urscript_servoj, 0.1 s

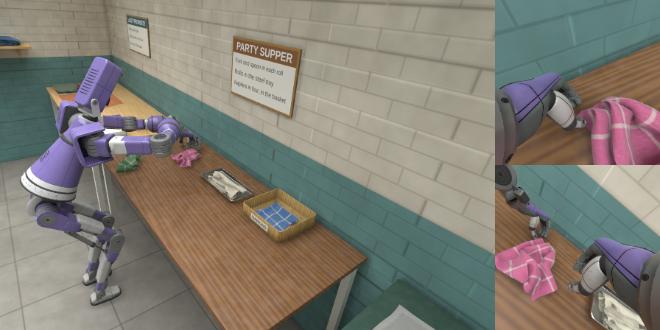R joints 129 47 -93 110 58 -67 63, 592 -123 152, 10 3 -99, 99 13 10, 27, tips 15 26 124, 21 68 126, 4 68 125, -12 67 122. L joints 102 15 -62 42 72 -47 16, 747 62 23, -3 -37 -93, -99 15 -3, 29, tips 15 -25 124, 21 -69 125, 4 -69 125, -13 -69 121. Torso joints 341. Base. Camera -200 -1646 937, 57 68 -46, 79 -61 7
servoj([2.2495, 0.8151, -1.6149, 1.9147, 1.0141, -1.1729, 1.1047]) # right
rq_move(184) # right
set_thumb([0.015, 0.026, 0.124]) # right
set_index([0.021, 0.068, 0.126]) # right
set_middle([0.004, 0.068, 0.125]) # right
set_ring([-0.012, 0.067, 0.122]) # right
servoj([1.7802, 0.2618, -1.0738, 0.7300, 1.2508, -0.8203, 0.2749]) # left
rq_move(178) # left
set_thumb([0.015, -0.025, 0.124]) # left
set_index([0.021, -0.069, 0.125]) # left
set_middle([0.004, -0.069, 0.125]) # left
set_ring([-0.013, -0.069, 0.121]) # left
set_torso([0.341])
set_base([0.000, 0.000, 0.0000])

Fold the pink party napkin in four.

set_index([0.021, 0.069, 0.126]) # right
set_middle([0.004, 0.067, 0.125]) # right
servoj([1.7742, 0.2787, -1.0776, 0.7642, 1.2413, -0.8241, 0.2973]) # left
rq_move(202) # left
set_thumb([0.015, -0.030, 0.124]) # left
set_index([0.021, -0.065, 0.125]) # left
set_middle([0.004, -0.064, 0.125]) # left
set_ring([-0.013, -0.066, 0.121]) # left
